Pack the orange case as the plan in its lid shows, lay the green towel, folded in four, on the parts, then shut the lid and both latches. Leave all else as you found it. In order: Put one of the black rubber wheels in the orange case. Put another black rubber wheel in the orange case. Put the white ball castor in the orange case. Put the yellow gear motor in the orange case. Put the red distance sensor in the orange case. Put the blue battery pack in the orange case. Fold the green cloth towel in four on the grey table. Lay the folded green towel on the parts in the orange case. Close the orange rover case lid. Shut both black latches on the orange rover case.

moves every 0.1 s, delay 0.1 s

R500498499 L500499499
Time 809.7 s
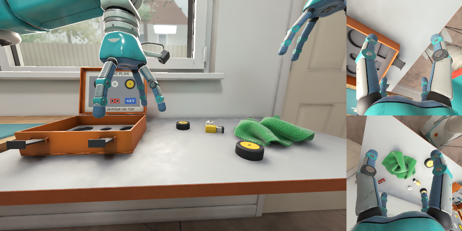C512 R582478324500600499402500521126t500427623i572500623m500572623r428500623e612436259 L474509313500600499598500479126t500573623i573500623m500427623r427500623e403466314 E512512

R500496499e502503502 L500496499
R499490499e504506504 L500491499e501498500
R499484498e504503505 L500484499501500500500e501494499
R500478498501500500500e503499505 L500478499e501488498
R500473498e500496506 L500473499e501483497
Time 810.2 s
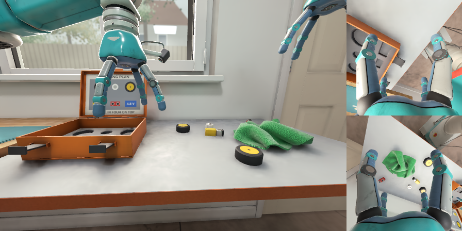C512 R582477324500600499402500521126t500427623i572500623m500572623r428500623e613441261 L475508313500600500598500479126t500573623i573500623m500427623r427500623e404468314 E512512

R500476499e499494505 L500476499e501484498
R500480500e498491504 L499480499e500485498
R500482499e499491503 L499482499e500485498
R500482499e499490503 L500482499e500485498
R500478499e498488503 L501478499e501483498
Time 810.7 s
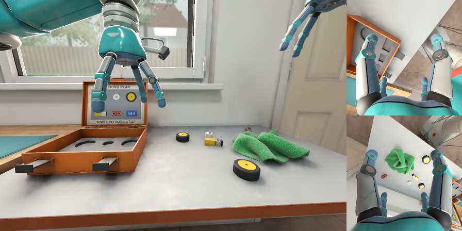C512 R582476324500600500402500521126t500427623i572500623m500572623r428500623e613447263 L474507313500600500598500479126t500573623i573500623m500427623r427500623e404470313 E512512

R499479499e498488503 L500479499e500483498
R499479499e497488503 L499479499e500482497
R500481500e497489503 L500481500e500483498
R500483499e498490502 L500483499e500485498
R500484499e499490502 L500483499e500486499
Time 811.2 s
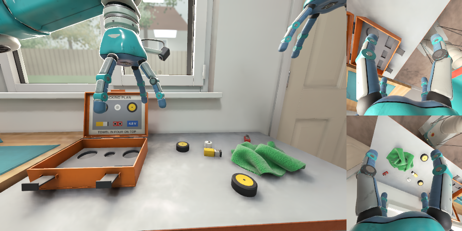C512 R582476325500600500402500521126t500427623i572500623m500572623r428500623e612451265 L475508313500600500598500479126t500573623i573500623m500427623r427500623e405471312 E512512

R500482499e498490503 L500482499e500486498
R500481500e497490504 L500482499e500485499
R500484500e498490503 L500484499e500487499
R500490499499500500500e500490501 L500489500e500490499
Le501498500
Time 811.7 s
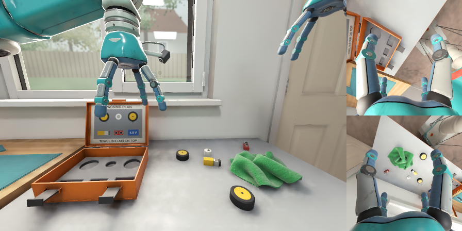C512 R582478325500600500402500521126t500427623i572500623m500572623r428500623e611456266 L475509313500600500598500479126t500573623i573500623m500427623r427500623e405473312 E512512

Re500499500 Le500501500
L500498499499500500500
hold
hold
E500504
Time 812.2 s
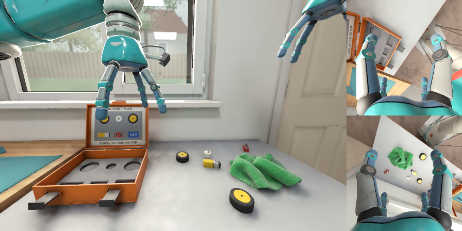C512 R582479325500600499402500521126t500427623i572500623m500572623r428500623e611456266 L475510313500600499598500479126t500573623i573500623m500427623r427500623e405474312 E512512

E500523
E500551
E500574
E500578
E500559
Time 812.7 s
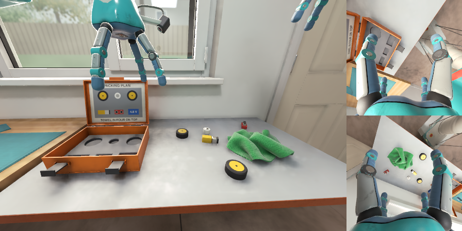C524 R582475325500600499402500521126t500427623i572500623m500572623r428500623e611451266 L475506313500600499598500479126t500573623i573500623m500427623r427500623e405469311 E512524

hold
hold
hold
hold
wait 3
B505500494
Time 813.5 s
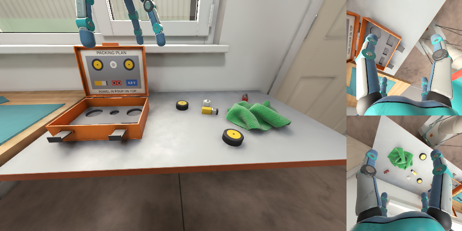C533 R582471325500600499402500521126t500427623i572500623m500572623r428500623e611448267 L475502314500600499598500479126t500573623i573500623m500427623r427500623e405466312 E512533

B516500481
B529499464
L502500502 B540498448
R503500501 B549496438
B554495436
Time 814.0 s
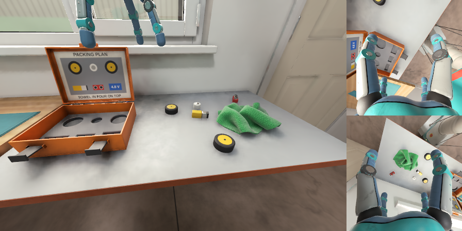C533 R582471325500600499402500521126t500427623i572500623m500572623r428500623e611448267 L475502314500600499598500479126t500573623i573500623m500427623r427500623e405466312 E512533

L501499500 B555493443
B551491454
R499499499 B543490470
R498498498 B532488487
R497497497 L497497496 B520487503
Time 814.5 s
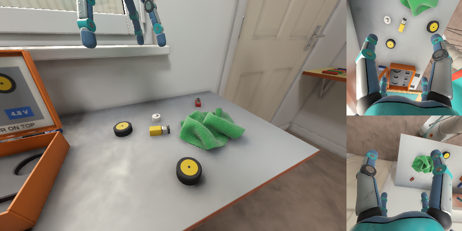C533 R582472325500600499402500521126t500427623i572500623m500572623r428500623e611448266 L475503314500600498598500479126t500573623i573500623m500427623r427500623e405466311 E512533

L498497496 B508486521
R498497497 B503486532
R498497498 B502488530
B502489542
R499500501 B501490555
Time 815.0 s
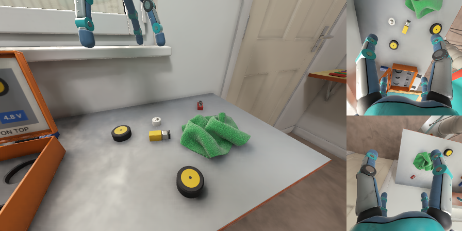C533 R582471325500600499402500521126t500427623i572500623m500572623r428500623e611448267 L475502313500600499598500479126t500573623i573500623m500427623r427500623e405466312 E512533

L497499500 B501492563
B502494565
B502496567
B502498568
B503501564
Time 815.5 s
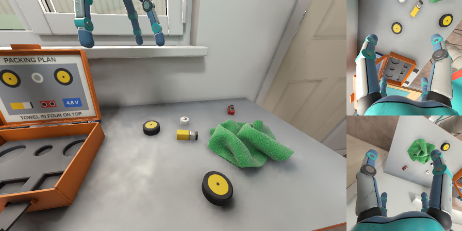C533 R582471326500600499402500521126t500427623i572500623m500572623r428500623e610448267 L474502314500600499598500479126t500573623i573500623m500427623r427500623e404466312 E512533

B503503555
B502505542
B502507528
B502509513
R501498498 L501499499
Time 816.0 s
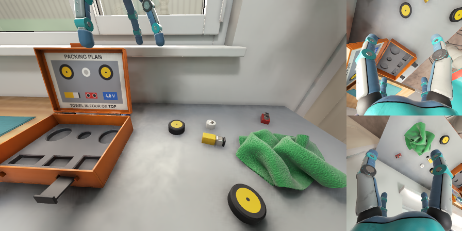C533 R582471326500600499402500521126t500427623i572500623m500572623r428500623e610448267 L474502314500600499598500479126t500573623i573500623m500427623r427500623e405466312 E512533

R501498497
hold
hold
hold
hold
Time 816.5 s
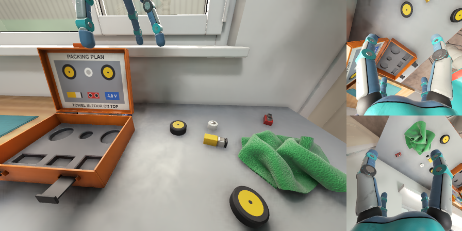C533 R582471325500600499402500521126t500427623i572500623m500572623r428500623e611448267 L475502314500600499598500479126t500573623i573500623m500427623r427500623e405466312 E512533

hold
Rt500507500i493500500m500493500r507500500 Lt500492500i492500500m500508500r508500500 B500500500
Rt500512500i488500500m500488500r512500500 Lt500488500i488500500m500512500r512500500
Rt500511500i489500500m500489500r511500500 Lt500489500i489500500m500511500r511500500
Rt500509499i490500499m500490499r510500499 Lt500491499i490500499m500510499r511500499
